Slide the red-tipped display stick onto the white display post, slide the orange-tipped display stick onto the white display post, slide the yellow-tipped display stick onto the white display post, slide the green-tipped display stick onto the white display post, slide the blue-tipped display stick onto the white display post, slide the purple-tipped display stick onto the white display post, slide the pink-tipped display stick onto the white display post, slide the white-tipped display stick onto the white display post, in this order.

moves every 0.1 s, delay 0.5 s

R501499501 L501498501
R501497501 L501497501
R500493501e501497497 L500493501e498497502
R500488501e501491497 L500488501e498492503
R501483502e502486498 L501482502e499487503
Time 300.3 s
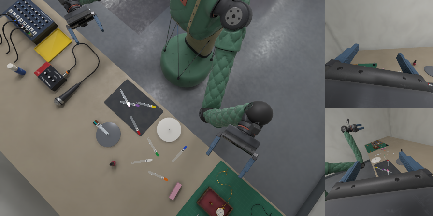C579 R421688363551507414414503450110e392770501 L551662229441507419425534557110e573780294

R501478502e501482498 L501478502e499482502
R500474501e500478496 L501474502e498478500
R500472501e499477495 L500471501e497476499
R501473501e499478495 L500472501e498477499
R501477501e500480497 L501477501e499481502
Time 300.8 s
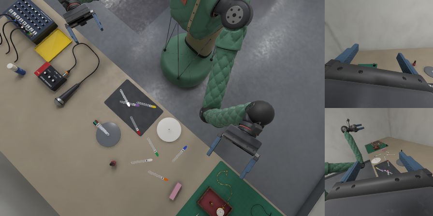C579 R421684362551507414414503450110e392768500 L551659229441507419425534557110e573778293

R501479501e501482497 L501479501e499483503
R500477502e501481497 L501477501e498481502
R500478502e501482497 L501478502e498482502
R500477501e500481497 L501477502e498481502
R501478501e501481497 L500478501e498482503
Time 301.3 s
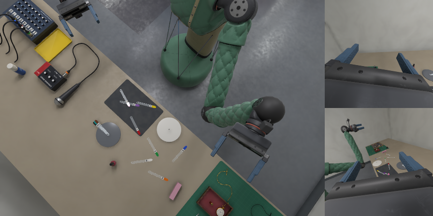C579 R421671363551507414414503450110e391756500 L551646229441507419425534557110e573765292

R501477501e501480497 L500477501e498481502
R501477502e501481497 L501477502e498481502
R500477502e501481496 L501476502e499480501
R500479501e501482497 L501478501e499482503
R501478501e501481496 L500477501e498482502
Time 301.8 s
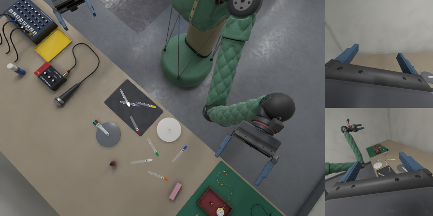C579 R421660362551507414414503450110e391745500 L551635229441507419425534557110e573755293

R501478501e501481496 L500478501e498482502
R501478502e501481496 L501478502e498482502
R500478501e501481497 L501477502e498482502
R500478501e501481496 L501477502e498482502
R501479502e501482497 L501479501e499483503
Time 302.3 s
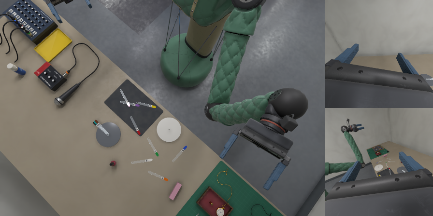C579 R421649362551507414414503450110e391734500 L551624229441507419425534557110e573743293

R501481502e502483498 L501482501e499485505
R501486501e503487499 L500486501e499490506
R500493501 L500492502
hold
hold
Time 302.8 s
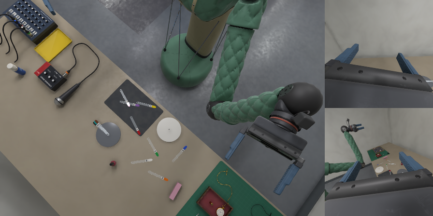C579 R421638362551507414414503450110e391722500 L551613229441507419425534557110e573732293

hold
hold
hold
hold
R501498502 L501497500499500500500
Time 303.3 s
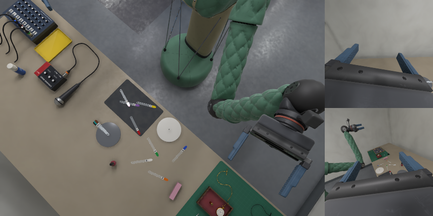C579 R421634363551507414414503450110e392717501 L551609229441507419425534557110e574727294

L500495499497499499500
L500493497495498497500
L500491496493498496500
L499488495491498496500e501500501
L499486494490497495500e500500501
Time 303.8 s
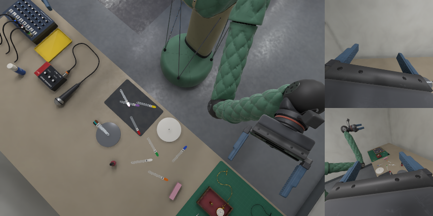C579 R421634363551507414414503450110e392717501 L551609229441507419425534557110e574727294

L499484493488496493500e503500500
L498483492486495492500e506501499
L498481492484495491500e507501499
L497480491483494490500e507500499
L496478491481493488500e508499499
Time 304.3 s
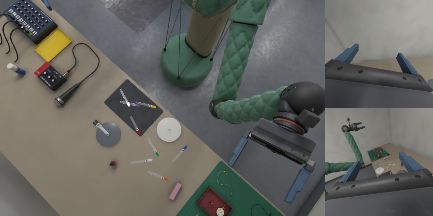C579 R421634363551507414414503450110e392716501 L550605226444501417426545550110e576727293

L496476492479491487500e509500499
L495475494477490485500e510500499
L493475495476490484500e510499498
L492474496476489483500e511498498
L490474498474487482500e512498498
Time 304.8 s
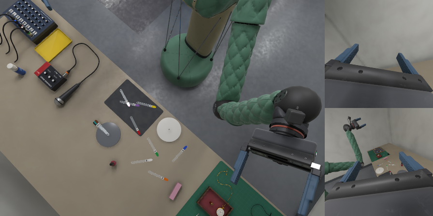C579 R421634363551507414414503450110e392716501 L548596221452487413432568528110e580725292

L489474501472486481500e513498498
L486476505471485479500e513498498
L483476507470484479500e513496498
L480479510469483478500e514496498
L477482514468482477500e514496498
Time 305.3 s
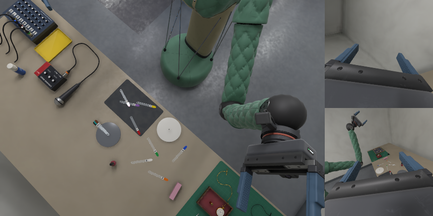C579 R421634363551507414414503450110e392716501 L545584217461464415455588483110e587724290

L475487516467481478500e514497498
L471490520465480478500e515495497
L468496522464480478500e516494497
L465501525463480478500e516493497
L464509527463481479500e516493498
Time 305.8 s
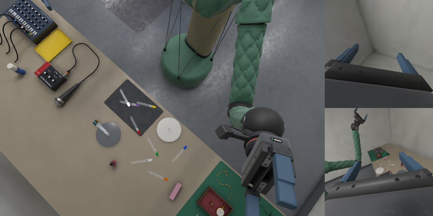C579 R421634363551507414414503450110e392716501 L536572219464437432502573432110e596721288

L463516529461482480500e516493498
L463524529460483481500e516492498
L464531529460484483500e515492497
L463539529459485483500e515491497
L464548530457487484500e514490497
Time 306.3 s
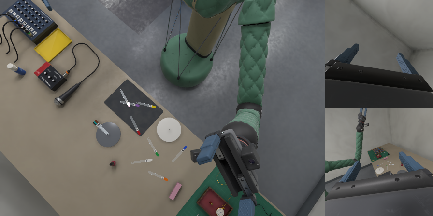C579 R421634362551507414414503450110e392716501 L519571229453419464550509414110e605718287

L465556529457490485500e512490498
L466563529456493487500e508491497
L465569528457495488500e503492496
L463574528457497490500e496495496
L461579529457499491500e489497496
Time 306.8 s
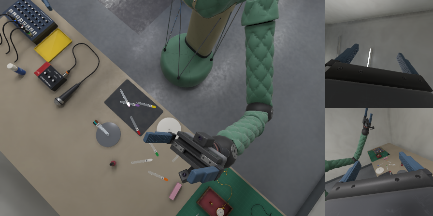C579 R421634362551507414414503450110e392716501 L501585242434425501564444448110e616714286

L462579529459502492500e484498496
L462580530460505493500e479499495
L463579530461507494500e475500495
L467577528463509495500e473501496
L471576527464511496500e472501496
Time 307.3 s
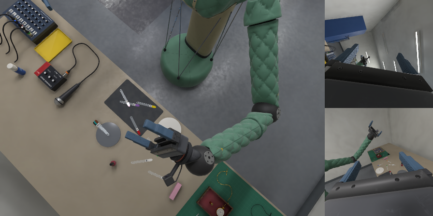C579 R421634362551507414414503450110e392716501 L480624257417463541549416523110e621711286

L476573524467512496500
L481569523469514496500
L486564520471515496500
L491558516474515496500
L494553514476515496500
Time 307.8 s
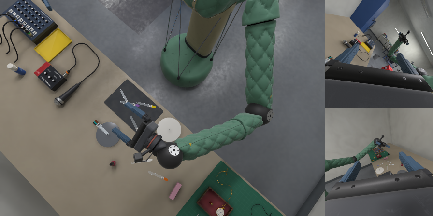C579 R421634362551507414414503450110e392716501 L461667271421508561547445569110e613711284

L497547511479515496500
L499542509481515496500
L500537507483514496500
L501532505485513497500
L503527504488511497500
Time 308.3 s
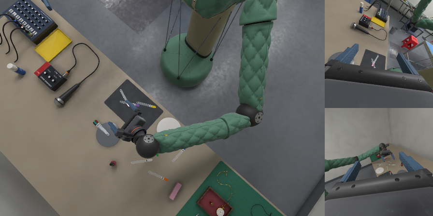C579 R421634363551507414414503450110e392716501 L452702281440546565564480574110e603711283

L503523503490510497500
L503517502492508497500
L502513501494506498500
L502509502495505499500
L502505502497503499500
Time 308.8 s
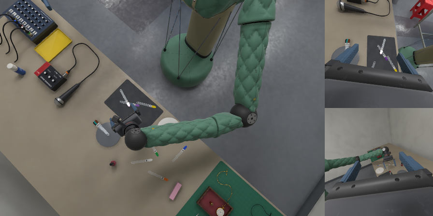C579 R421634363551507414414503450110e392716501 L452723285460569560581497558110e595710282

hold
hold
hold
hold
hold
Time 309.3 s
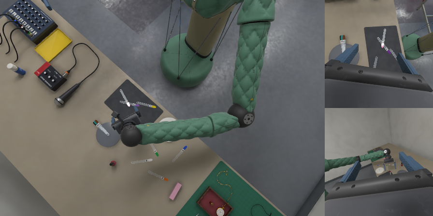C579 R421634363551507414414503450110e392716501 L453732286470577556588500548110e592709281

L501497501
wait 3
L501504501500500500460
L501512501500500500460
L501525501500500500460
L501534501500500500460
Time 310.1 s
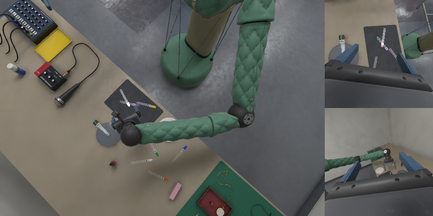C579 R421634363551507414414503450110e392716501 L453732286470578555588500548110e592709281

L501535500500500501460
L501531500499500501478
L501521501499500500500
L501513501
hold
hold
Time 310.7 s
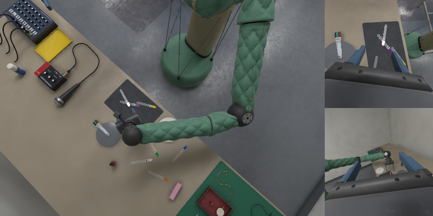C579 R421634363551507414414503450110e392716501 L453741286470578556588499547067e592712283

hold
hold
L503505500500500500476
L505511500500501500500
L506517500
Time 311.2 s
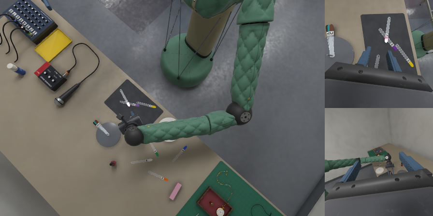C579 R421634363551507414414503450110e392716501 L453752286470578555588500548045e593716285

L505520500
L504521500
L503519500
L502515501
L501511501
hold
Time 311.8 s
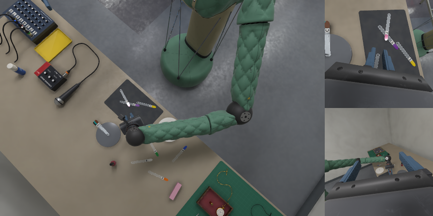C579 R421634363551507414414503450110e392716501 L454757285471578555588500547021e594717286

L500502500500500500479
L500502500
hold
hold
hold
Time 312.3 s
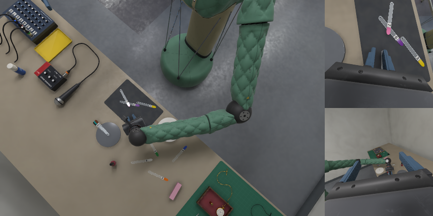C579 R421634363551507414414503450110e392716501 L456766286471578556588500547021e594720288

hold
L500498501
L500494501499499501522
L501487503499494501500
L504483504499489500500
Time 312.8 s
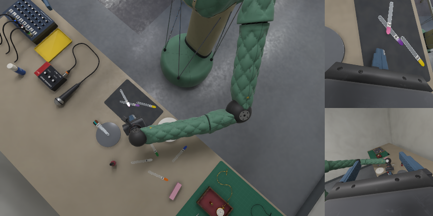C579 R421634363551507414414503449110e392716501 L456766285471578556589499546000e594720288

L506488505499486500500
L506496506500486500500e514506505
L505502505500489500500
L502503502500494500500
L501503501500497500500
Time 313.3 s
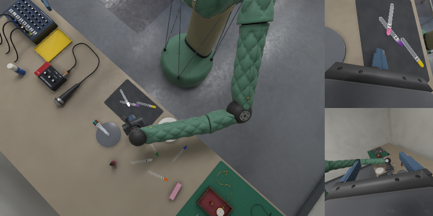C579 R420634362551507414414503450110e392716501 L455764286469578555587500549006e596720287

L500500501
hold
hold
L501503501500500500497
L501508501500500500497
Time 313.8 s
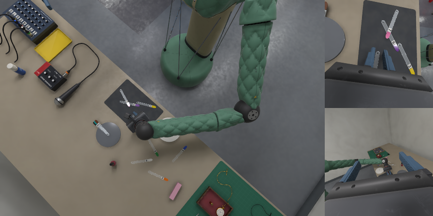C579 R421634363551507414414503450110e392716501 L458763288459578547575500566022e604721288

L500508501
L500506500
hold
hold
L501501501500500500481
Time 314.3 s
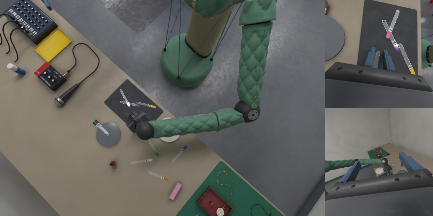C579 R421634363551507414414503449110e392716501 L458764288459578546574500567022e605721289

hold
hold
hold
hold
hold
